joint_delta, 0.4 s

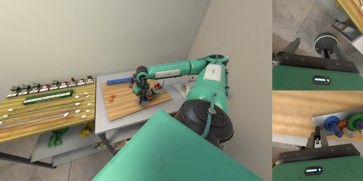R joints 92 85 -102 131 -97 82 53, 394 -397 77, 0 0 -100, -12 -99 0, 17. L joints 110 57 -95 109 104 -98 52, 535 299 267, 0 0 -100, 0 -100 0, 110. Torso joints 634. Base. Head -46 44. Camera 112 -59 578, 50 -51 -70, -72 -70 0

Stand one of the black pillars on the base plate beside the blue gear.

R503501497500500499499511 B500500500
